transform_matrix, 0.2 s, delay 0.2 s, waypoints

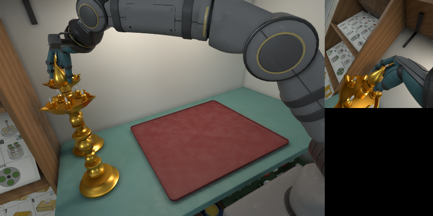R 503 455 1261, 21 35 -91, 85 39 35, 12, tips -1 21 105, 26 53 105, 6 37 59. Base. Camera -20 394 1378, 82 -33 -47, -42 -90 -10
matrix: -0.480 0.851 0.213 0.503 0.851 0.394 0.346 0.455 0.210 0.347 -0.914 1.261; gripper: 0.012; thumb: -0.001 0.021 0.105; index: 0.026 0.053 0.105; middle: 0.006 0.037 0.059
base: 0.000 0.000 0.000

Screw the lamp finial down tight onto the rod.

matrix: -0.480 0.851 0.214 0.503 0.851 0.394 0.347 0.455 0.211 0.349 -0.913 1.262; gripper: 0.003; thumb: 0.014 0.031 0.102; index: 0.017 0.044 0.101
